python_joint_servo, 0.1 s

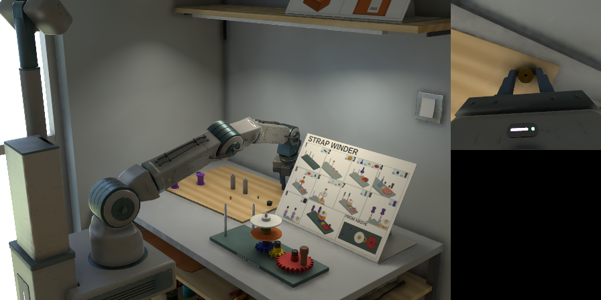R joints 4 69 28 41 -23 61 -16, 814 85 26, 21 12 -97, 48 -88 0, 41. Torso joints 486. Base. Camera -577 -1307 793, 59 75 -30, 79 -62 -1
arm.servo_j([0.074, 1.198, 0.486, 0.717, -0.400, 1.064, -0.272])
arm.gripper.move(0.041)
torso.move(0.486)
base.move(0.000, 0.000, 0.000)

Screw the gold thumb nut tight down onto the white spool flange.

arm.servo_j([0.074, 1.198, 0.486, 0.714, -0.400, 1.066, -0.272])
arm.gripper.move(0.036)
